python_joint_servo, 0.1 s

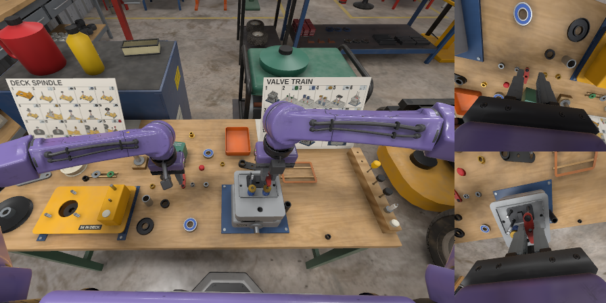R joints 110 42 70 119 -52 -93 -80, 413 -112 218, 0 0 -100, 3 -100 0, 18. L joints 93 52 72 115 -68 -90 95, 440 179 131, 0 0 -100, -7 100 0, 28. Torso joints 808. Base. Camera 124 1 715, 60 1 -80, 1 -100 0
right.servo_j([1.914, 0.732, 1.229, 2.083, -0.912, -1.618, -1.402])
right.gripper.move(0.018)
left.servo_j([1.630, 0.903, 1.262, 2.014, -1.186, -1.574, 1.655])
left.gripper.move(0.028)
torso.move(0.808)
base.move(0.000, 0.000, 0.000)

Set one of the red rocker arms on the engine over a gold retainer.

right.servo_j([1.907, 0.731, 1.226, 2.081, -0.922, -1.612, -1.404])
right.gripper.move(0.000)
